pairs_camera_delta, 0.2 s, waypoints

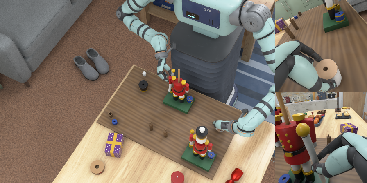R 163 -57 1912, 63 75 19, -65 64 -41, 1, tips 12 29 104, 13 48 105, 5 38 53. L 398 162 1864, 14 15 98, 99 7 -15, 25, tips 13 -12 104, 13 -63 105, 5 -38 53. Base. Camera 1755, -9 -51 -85

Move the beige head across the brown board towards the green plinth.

R: position x=+0 y=+0 z=+0 rotation rx=+3.3 ry=+3.3 rz=-0.5 grip=-1 thumb thumb_x=+2 thumb_y=+11 thumb_z=-3 index index_x=+2 index_y=-11 index_z=-4 middle middle_x=+0 middle_y=+0 middle_z=+0 | L: position x=+0 y=+0 z=+0 grip=-15 thumb thumb_x=+1 thumb_y=-13 thumb_z=-2 index index_x=+1 index_y=+13 index_z=-2 middle middle_x=+0 middle_y=+0 middle_z=+0 | base forward=+0 left=+0 turn_left=+0.0
